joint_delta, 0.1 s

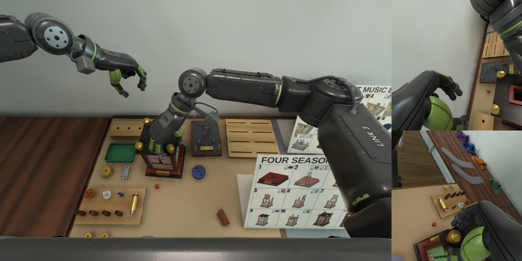R joints 79 14 -89 93 108 -65 -53, 355 82 214, -1 0 -100, -57 82 0, 37, tips 14 21 124, 24 72 125, 6 73 125, -10 40 66, -21 39 60. L joints 121 55 -124 104 112 -41 -11, 501 196 323, 1 -1 -100, -64 77 -2, 37, tips 15 -21 124, 24 -73 126, 6 -72 125, -10 -41 66, -21 -39 60. Torso joints 473. Base. Head 0 55. Camera 97 1 681, 57 0 -82, 0 -100 0

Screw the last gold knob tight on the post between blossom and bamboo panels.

R494416518380559329242498t501502500i500499500m500501500r500500499l501500499 L501501500501500500500500t500500500i500500500m500500500r500500500l500500500 B500500500 E499499
